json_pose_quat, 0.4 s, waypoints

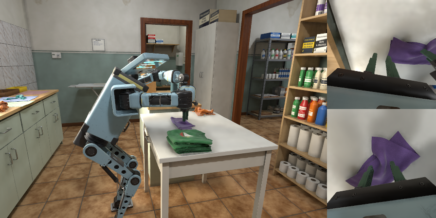R 511 -96 870, -1 0 -100, -65 -76 1, 47. L 548 107 958, -8 -1 -100, -20 -98 2, 26. Base. Camera 7 -1364 1291, 24 94 -25, 97 -25 1
{"right": {"position": [0.511, -0.096, 0.870], "rotation": [0.002, 0.937, -0.349, -0.003], "gripper": 0.047}, "left": {"position": [0.548, 0.107, 0.958], "rotation": [0.008, 0.994, -0.099, -0.038], "gripper": 0.026}, "base": [0.000, 0.000, 0.000]}

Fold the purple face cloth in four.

{"right": {"position": [0.508, -0.103, 0.843], "rotation": [0.002, 0.937, -0.349, 0.001]}}
